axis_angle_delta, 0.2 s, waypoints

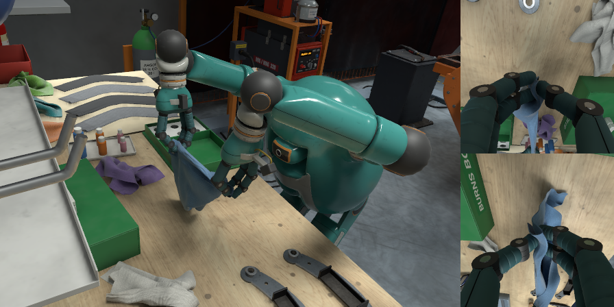R 559 0 187, 6 19 -98, -100 -5 -7, 0, tips 0 -6 144, 12 7 146, -12 8 146. L 557 208 187, 5 -20 -98, 100 1 5, 0, tips 0 5 143, 12 -9 146, -12 -9 145. Base. Camera 978 697 654, -56 -66 -51, -79 61 7

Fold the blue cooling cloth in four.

right position: -1.9 -0.1 3.1; rotation: 0.66 -0.58 -0.48 2.1; thumb: 0.0 0.8 -0.4; index: 0.0 -0.7 -0.3; middle: 0.0 -0.7 -0.3
left position: -1.7 0.0 3.1; rotation: -0.50 -0.87 0.00 2.1; thumb: 0.0 -0.8 -0.4; index: 0.0 0.7 -0.3; middle: 0.0 0.6 -0.2
